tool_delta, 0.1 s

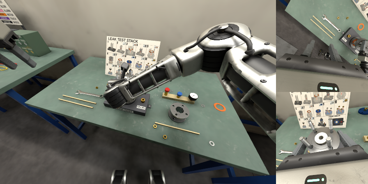R -63 302 380, 2 42 91, 100 0 -2, 99. L -392 157 283, -5 96 27, 98 0 19, 49. Base. Head 0 46. Camera 1278, 0 72 70, 100 0 0

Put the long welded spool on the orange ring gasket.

R479500510500500500490 L500500500 B500500500 E500500
